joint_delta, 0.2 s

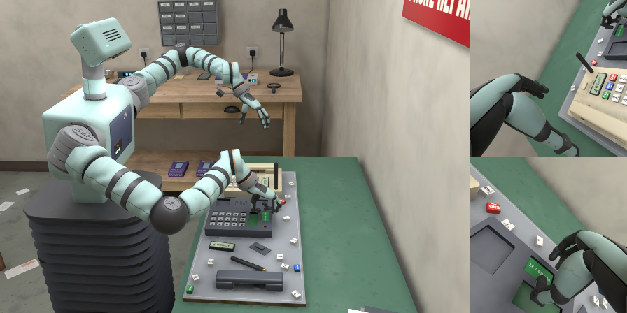R joints 64 36 -60 98 63 -101 106, 546 -73 50, 0 1 -100, 100 -8 0, 18, tips 14 18 91, 14 61 92, 5 36 62. L joints 93 89 -81 118 101 -58 46, 492 253 216, 0 0 -100, -91 42 0, 81, tips 13 10 103, 18 -89 104, 3 -90 105. Torso joints 258. Base. Camera 578 -1141 756, -10 90 -43, 99 10 -3

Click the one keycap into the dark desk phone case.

R507506509491514485513497t500503498i500497498m500500500 B500500500
